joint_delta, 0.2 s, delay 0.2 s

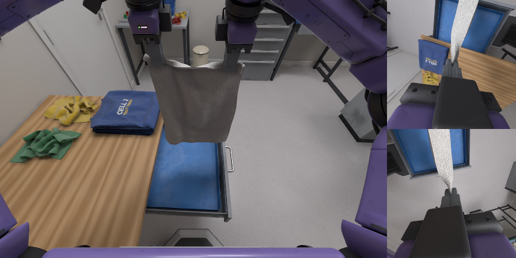R joints 118 27 100 83 -24 -139 23, 509 -93 1267, 21 0 -98, 98 0 21, 5. L joints 135 25 78 80 -19 -121 6, 510 90 1285, 20 0 -98, -98 -1 -20, 5. Torso joints 779. Base. Head 0 52. Camera 127 -1 1488, 62 0 -79, 0 -100 0

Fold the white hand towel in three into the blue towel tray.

R501497499497500501502495 L501503501503500500498495 B500500462
